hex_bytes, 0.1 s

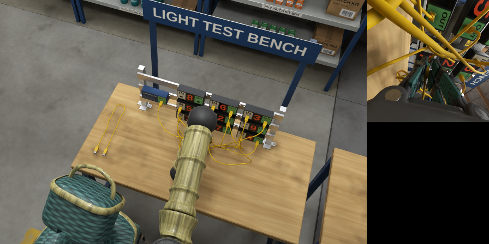R 170 1661 951, 60 -2 80, 0 -100 -2, 12. Base. Camera 2591, 3 84 54, 100 -3 0

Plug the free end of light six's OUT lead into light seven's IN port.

8777C386F800800800FFF800800800
